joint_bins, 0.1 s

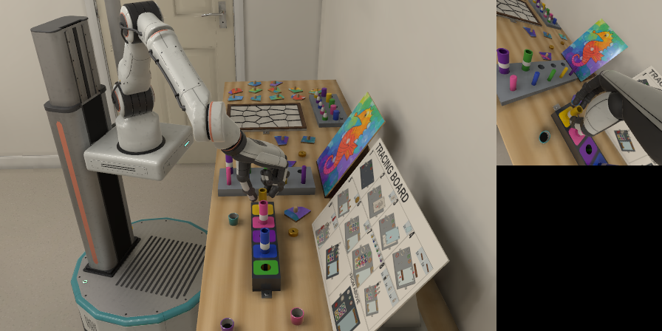R joints 43 30 85 18 85 -131, 582 -291 99, 3 3 -100, 68 73 4, 29, tips 21 42 176, 34 92 178, 9 92 178, -14 58 85, -31 57 78. Torso joints 435. Base. Camera 833 -1225 766, -25 82 -52, 96 28 -2

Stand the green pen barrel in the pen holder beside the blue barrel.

128 128 128 128 129 128 54 128 128 128 128 128 128 128 128 128 128 129 130 128 128 129 128 128 128 128
